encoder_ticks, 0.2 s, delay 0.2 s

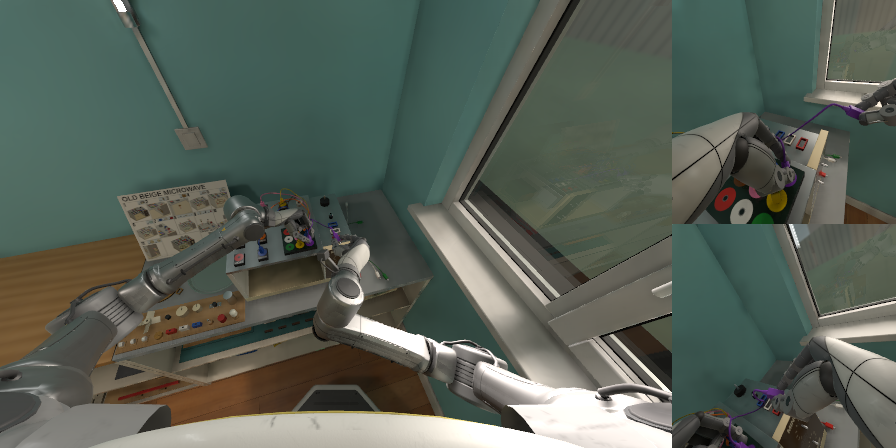R joints 17 14 -65 116 -45 -95 143, 525 -10 1116, 75 43 -50, 50 -86 1, 1, tips 16 37 135, 18 61 135, 7 48 69, -11 46 61. L joints 29 42 -41 109 60 -52 29, 590 94 1043, -22 -46 -86, -87 50 -5, 0, tips 17 -42 133, 18 -63 135, 7 -48 68, -11 -47 60. Torso joints 940. Base. Head 0 49. Camera 131 1 1636, 66 0 -75, 0 -100 0
2241,2204,1310,3364,1533,972,3672,1,16,37,135,18,61,135,7,48,69,-11,46,61,2375,2521,1585,3293,2735,1461,2383,0,17,-42,133,18,-63,135,7,-48,68,-11,-47,60,940,0,0,2048,2048,2602

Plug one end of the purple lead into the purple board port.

2242,2203,1311,3364,1535,972,3671,0,17,46,132,19,52,132,7,48,68,-11,46,61,2373,2517,1581,3285,2736,1462,2379,0,20,-70,121,22,-35,121,7,-48,68,-11,-46,60,940,0,0,2048,2047,2602
